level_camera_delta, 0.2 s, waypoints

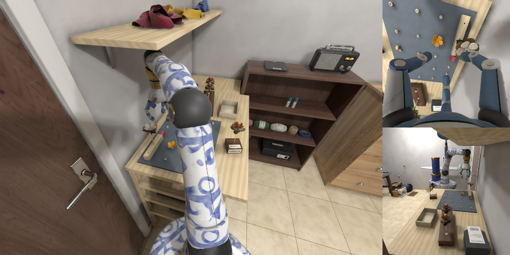R -141 423 587, -3 100 1, -83 -3 56, 63, tips 0 -40 147, 34 20 146, -34 20 147. Base. Camera 1504, 0 65 76, 100 0 0

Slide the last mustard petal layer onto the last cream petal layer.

R524545500500500499501t500500500i500500500m500500500 B500500500
